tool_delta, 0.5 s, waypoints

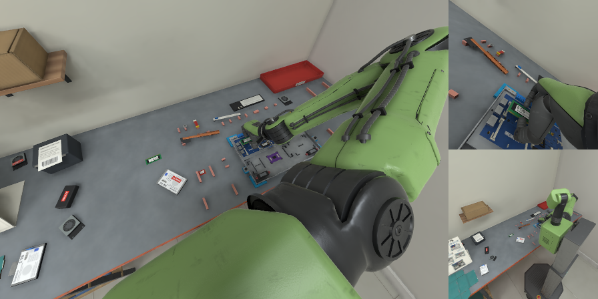R 105 563 386, -3 100 3, -43 -4 90, 13, tips 17 26 106, 17 65 108, 6 43 69, -10 41 62. Base. Camera 588, 0 86 52, 100 0 0

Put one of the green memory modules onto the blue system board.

R499499513500500500497t500501499i500497499m500500500r500500500 B500500500
